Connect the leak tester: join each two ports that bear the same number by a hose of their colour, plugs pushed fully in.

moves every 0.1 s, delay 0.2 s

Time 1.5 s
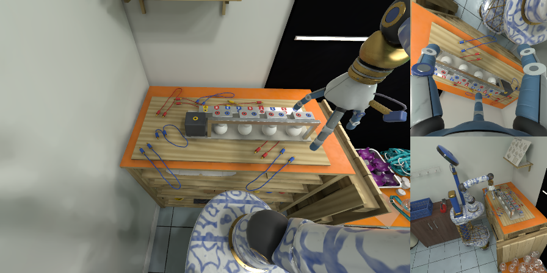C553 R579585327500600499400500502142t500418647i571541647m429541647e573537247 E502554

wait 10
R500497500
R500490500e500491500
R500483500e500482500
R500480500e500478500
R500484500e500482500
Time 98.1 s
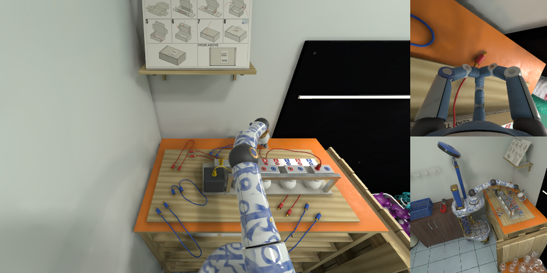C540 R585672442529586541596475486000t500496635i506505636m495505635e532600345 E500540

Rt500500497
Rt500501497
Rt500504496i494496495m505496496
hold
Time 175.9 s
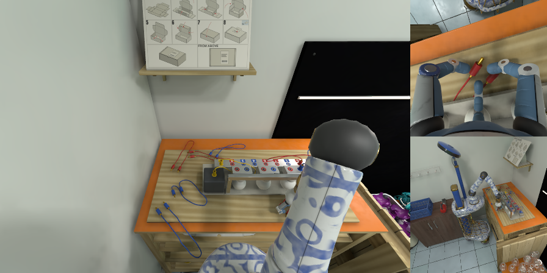C540 R591680340496600499429498570034t500475633i522513633m478512632e562550309 E500540

R500504500
R500503500
R500503500
R500503500
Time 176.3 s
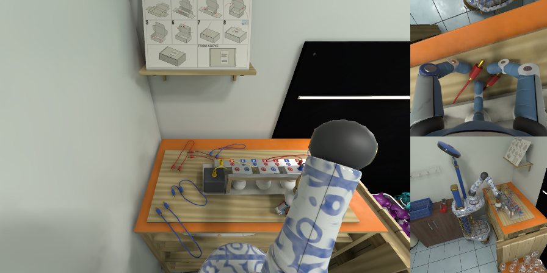C540 R591682340496600499429498571034t500475633i522513633m478512632e563551309 E500540

R500503500
R500500500
Rm500500501
hold
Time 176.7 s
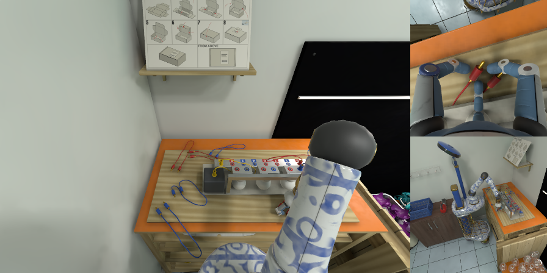C540 R591682340496600499429498571034t500475632i522513633m478513632e563551310 E500540

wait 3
Rt500504500i497498500m503498500
Rt500502499i497498498m503498498
Rt500505498i494496497m507496497
Rt500506497i491495495m509495495
hold
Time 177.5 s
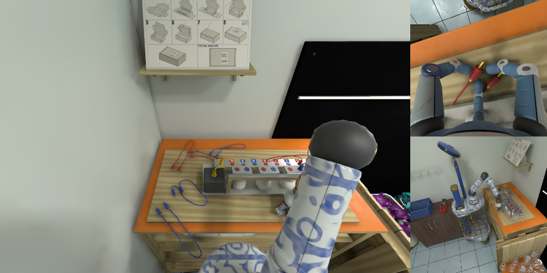C540 R591683340496600499429498570029t500477632i519511632m481511632e563551310 E500540

Rt500505498i494497497
Rt500503500i499499501m502498500
Rt500501501i503500503m499500502
Rt500500501i505500503m498500502
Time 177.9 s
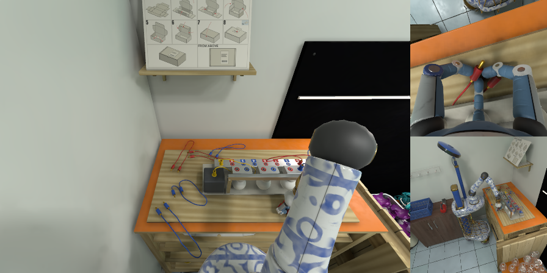C540 R591683340496600499429498570016t500482630i512508628m486509629e563551310 E500540

hold
R500501500500500499500
Rt500499500i501500500m499500500
R500501500i501501500
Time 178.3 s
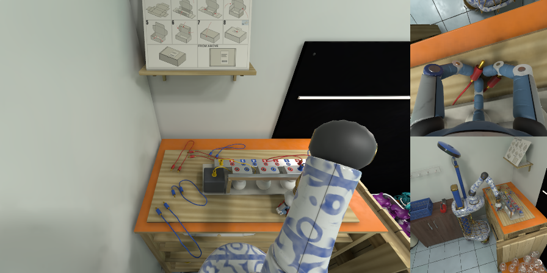C540 R591682340496600499429498570020t500481632i515509631m485509631e563551310 E500540

R500502500t500501500i499500500m500499500
Rm500500501
Rt500500501i500500501
Rt500502500i498498499m502499499
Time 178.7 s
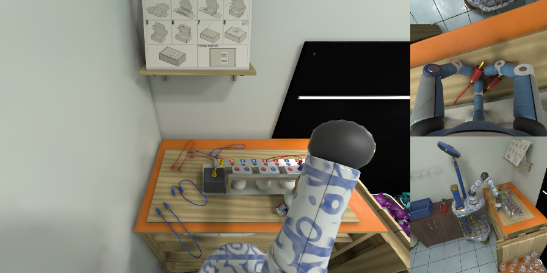C540 R591683340497600499429499570021t500481631i516509632m484509631e563551310 E500540

Rt500504499i495497498m505497498
Rt500505498i494496496m506496497
Rt500505497i494496496m506496496
Rt500506497m506496496
R499499500i497497498
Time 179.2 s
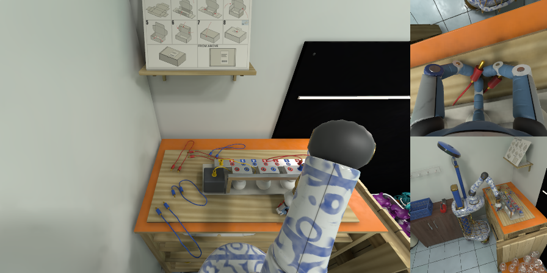C540 R591683340497600499429499571016t500482631i512508630m486508631e563551310 E500540

R499496500
R499492500t500504498i499498499m504496497
R500489499t500505498i498497499m505495497
R500489499t500506497
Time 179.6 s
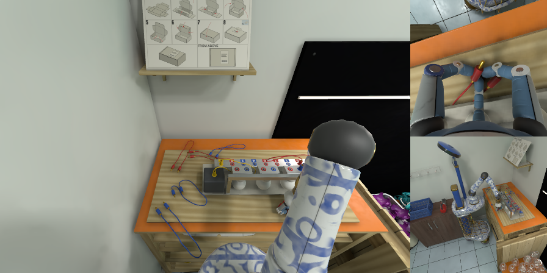C540 R591682340497600499429499570015t500482631i511508630m487508631e562550309 E500540

R499491499m505495496
R499495499
hold
hold
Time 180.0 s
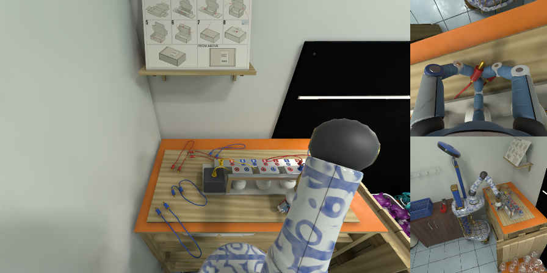C540 R591678341497600499429498570016t500482632i511508630m486508631e561549307 E500540

R498497498500500502500t500508495i496494497m509493493
R497495496500501503500t500516489i487489488m518488484
R495492494499503505500t500523481i479485477m526484471
R493488492499505508500i482484480m522484475
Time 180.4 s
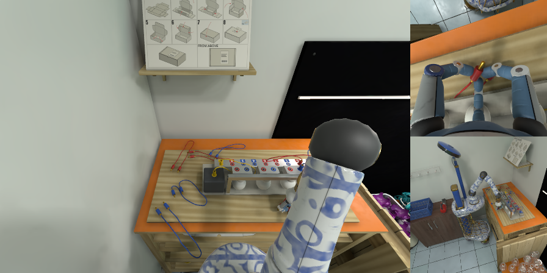C540 R591677340495600499429497571015t500482632i510507630m486508631e561548306 E500540

R491486491499505509500t500526480i483483482m522485477
R491486492499505509500t500517490i480488480m522490480
R491487494499506509500t500518489i479488479m523489479
R490487495499506508500t500499505i501501505m500502505
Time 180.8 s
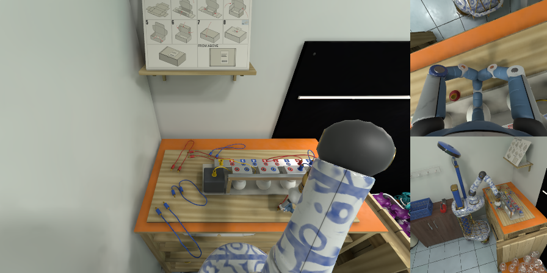C540 R588672337484599498435491575000t500492627i505503627m493502627e563546302 E500540

R493491496499504505500t500501504i500499504m501501504
Rt500502503i499499503m502500503
Rt500503500i498498500m503499500
Rt500510492i487492489m514493489
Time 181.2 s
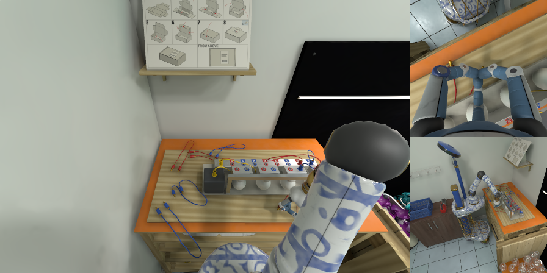C540 R584668335475597498441486580000t500492633i506504632m493503633e563545300 E500540

R501497500t500509493i489493491m512494490
R503490501502501498500t500503496i496497495m505498494
R507479502504501495500t500494499i505502499m496503499
R511465504506501492500t500489500i511505500m491506500
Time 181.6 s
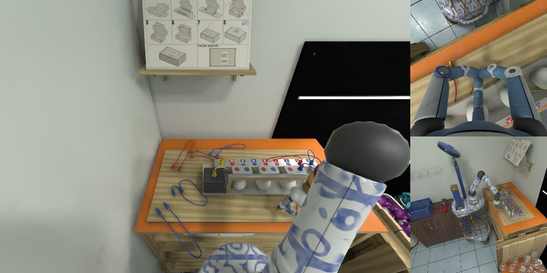C540 R585667336475597498441486580000t500493633i505504632m494503633e562544298 E500540

R516454506509502489500m491505501
R521450507511503486500
R524459508513504484500i502502501m498501501
R525485510514504483500m500501500
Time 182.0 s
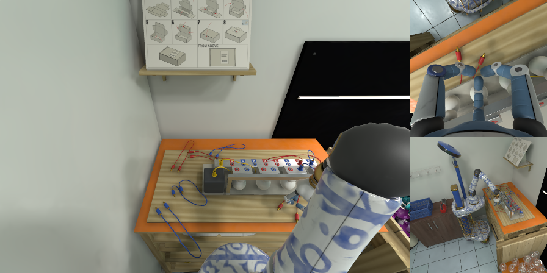C540 R591650338489599510441485580017t500483633i514508632m486508632e553536284 E500540

R523513509512503485500
R515537505508502490500
R507552501
R503555500501501498500
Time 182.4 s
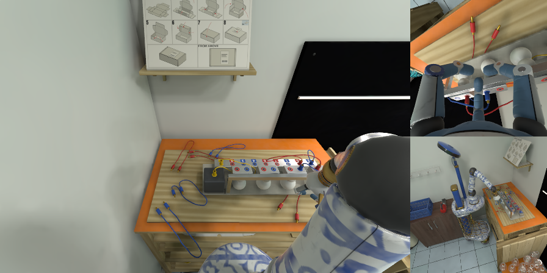C540 R602648343511595529442483579020t500482633i515509632m485509632e552536282 E500540

R501550500
R500541498
R500530499501500499500
R499519500
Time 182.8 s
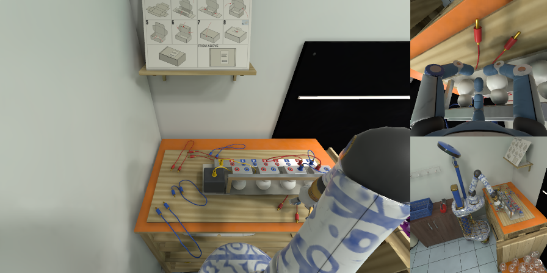C540 R603670343514594530442483580020t500482633i515509632m485509632e567543291 E500540

R499510500500500500500
R499504500
hold
hold
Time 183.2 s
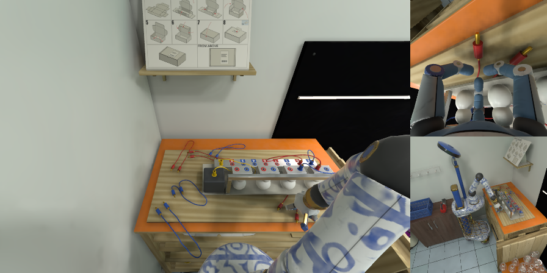C540 R603677343515594531442483580020t500482633i515509632m485509632e573546292 E500540

hold
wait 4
R500503500
R501505501
R501505501
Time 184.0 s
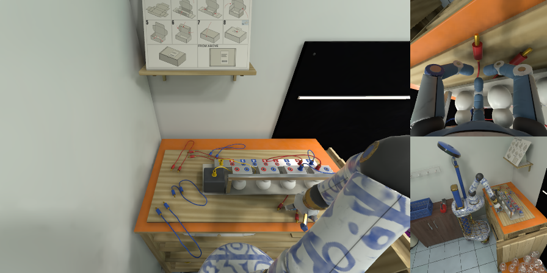C540 R603677343515594531442483580020t500482633i515509632m485509632e574546292 E500540

R500505501
R500505500
R500505500
R500504500
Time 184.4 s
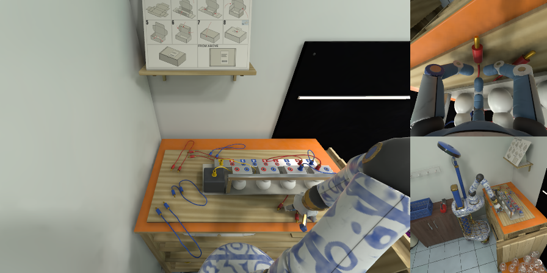C540 R603680343515594531442483580020t500482633i515509632m485509632e577548293 E500540

R500503500
R500503500
R500503500
R500500500
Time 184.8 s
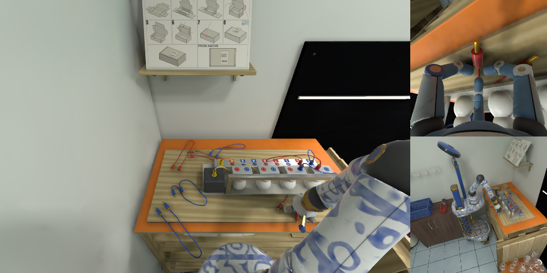C540 R603681343515594531442483580020t500482633i515509632m485509632e578549293 E500540

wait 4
Ri500499500
Rt500501500m501499500
hold
Rt500502499i497498498m503498498
Rt500503499i496497498m504498498
Rt500504498i495497497m505497497
Ri495498498m504497498
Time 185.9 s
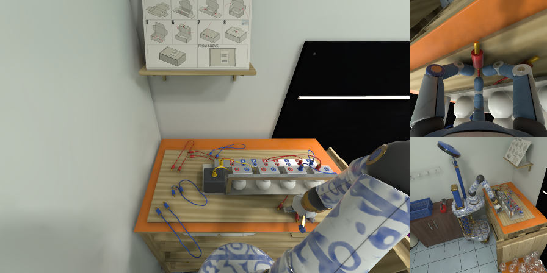C540 R603682343515594531442483580014t500484632i513507631m488507631e578549293 E500540

Rt500501501i500500502m500500502
Rt500499501i501501501m499500501
Rt500498502i502501503m498501503
Rt500500501i500500501m501500500
R500501500t500503499i496498498m504498498
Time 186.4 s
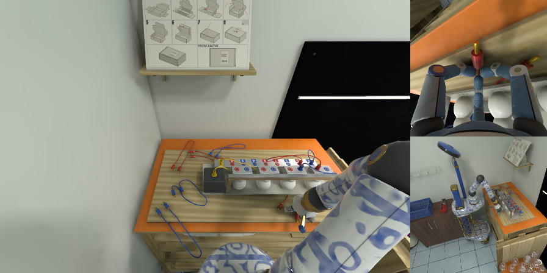C540 R603682343515594531442483580010t500486632i511506631m489506631e579549293 E500540

Rt500501500i500500501m499501500
R500501500i500500501m500500501
Rt500504501i497498502m503499502
Ri497498501m503498501
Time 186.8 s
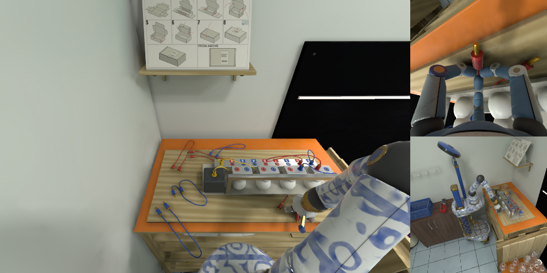C540 R603682343515594531442483580007t500488632i510506632m490506632e579549293 E500540

Rt500504500i496498500m504498500
Rt500505500i496497500m505497499
Rt500505500i495497500m506497499
Rt500501499i498498498m503498497
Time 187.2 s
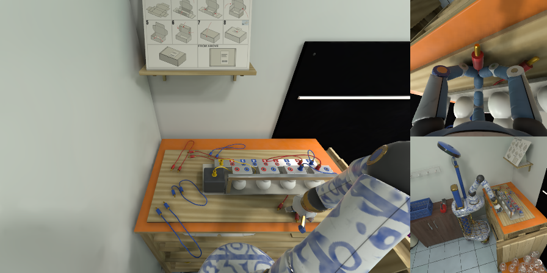C540 R603682343515594531442483580003t500491633i507505633m491505634e579549293 E500540

Rt500505496i494495495m508495493
Rt500508494i490493492m512493490
Rt500509495i489493492m513493491
Rm512493491
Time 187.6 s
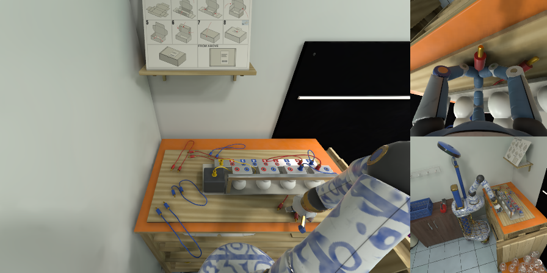C540 R603682343515594531442483580001t500492633i507505633m492504634e579549293 E500540

hold
hold
R500500501
R500498501
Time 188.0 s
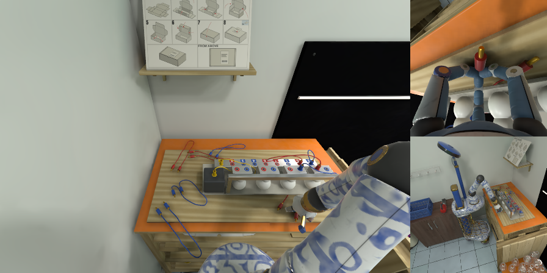C540 R603682343515594531442483580000t500492633i507505633m494504634e579549293 E500540

R500495500
R500492500
R500490500t500505497i493494495m507496494
R500489500t500504497i494495496m506497495
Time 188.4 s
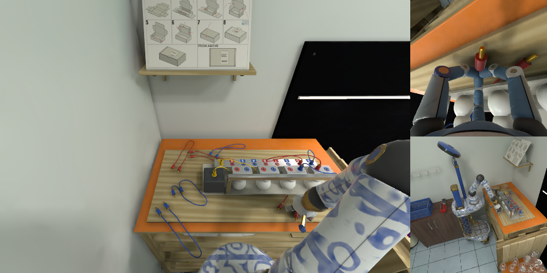C540 R603680343515594531442483580000t500493633i507506633m494503634e576547292 E500540

R500492500
hold
Rt500505496i493494494m507496494
Rt500506496i492494494
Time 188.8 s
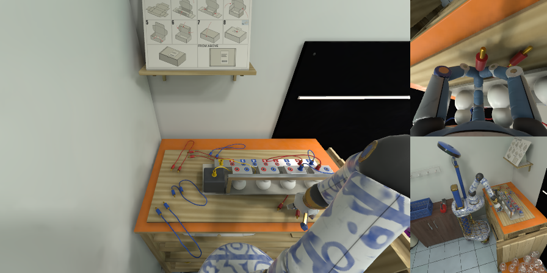C540 R603677343515594531442483580000t500492633i507505634m494503634e573545292 E500540

Rt500507495i490493492m509495492
R499499498497500502500t500513490i483488484m517490484
R498497498493500504500t500520482i474484471m525486470
R495493498488501507500t500524476i471481462m529483461
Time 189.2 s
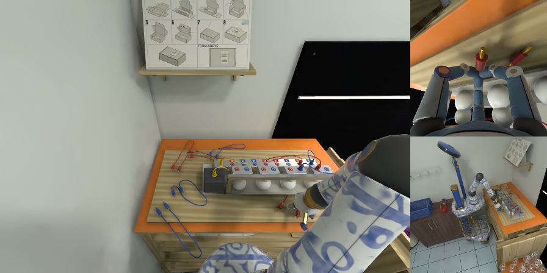C540 R603677343514595529442484580000t500493633i506505633m494503634e571545294 E500540

R493489495482502511500i471481462m529483461
R493486492479503511500t500523477
R493485491480503510500
R492485491482503510500m530483461
